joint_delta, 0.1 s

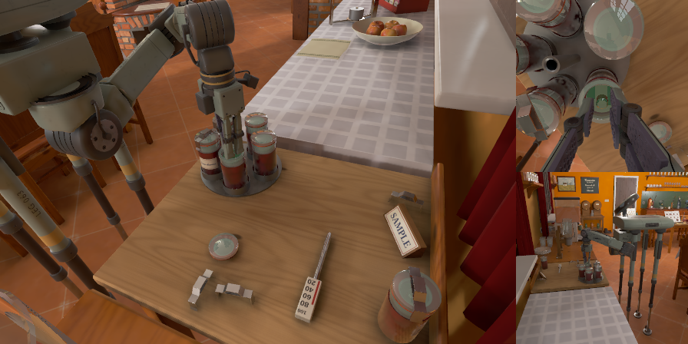R joints -93 105 61 131 -121 -100 74, 510 115 128, 0 0 -100, 87 -49 0, 20. Torso joints 541. Base. Camera 802 -331 504, -34 67 -66, 91 40 -7

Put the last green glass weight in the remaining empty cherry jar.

R498503501500500502501510
